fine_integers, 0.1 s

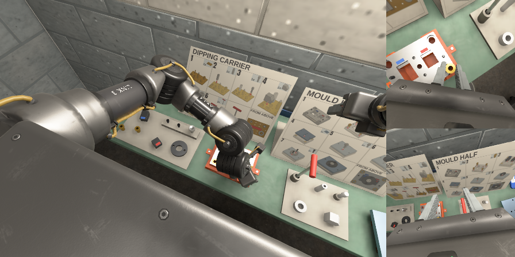R 510 -200 364, 57 3 -82, 6 -100 0, 60. L 397 -59 68, 33 -33 -89, -70 -72 1, 23. Base. Head 25 58. Camera 113 29 731, 48 22 -85, 42 -91 0
51040,-19984,36441,-29804,-851,-9407,5970,39742,-5865,6760,26715,-10804,6552,2251,0,0,0,4321,10174

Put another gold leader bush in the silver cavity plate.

51006,-19974,36467,-29806,-851,-9414,5970,39670,-5817,6581,26720,-10784,6557,1148,9,-1,1,4300,10167
